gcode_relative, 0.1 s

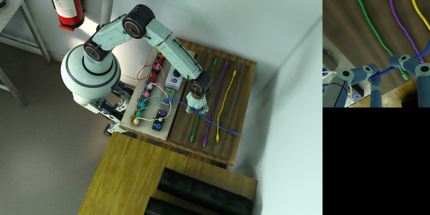R 502 -133 911, 7 -3 -100, 44 -90 6, 15, tips 0 -6 145, 29 16 147, -7 3 145. Base. Camera 441 -784 2196, -7 43 -90, 95 31 8

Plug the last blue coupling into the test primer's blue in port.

G91 G1 X11.3 Y-3.2 Z1.5 A-0.6 B-0.1 C-1.7 S0.2
